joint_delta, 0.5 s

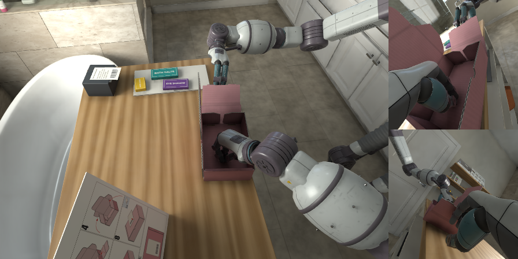R joints 45 36 -10 79 117 -76 -79, 716 -258 62, 17 68 -71, 16 69 70, 27, tips 21 34 153, 30 81 154, 5 82 155. L joints 69 35 -58 97 60 -55 -11, 749 24 23, 13 -6 -99, -52 85 -12, 0, tips 20 -57 151, 29 -67 154, 5 -62 153. Torso joints 495. Base. Camera 897 404 723, -7 -59 -81, -99 14 -2

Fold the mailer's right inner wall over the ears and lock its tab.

R536465449551448564576501t500500500m500500500 L496497495490498504493500t506475488i499519491m501508495 B500500500
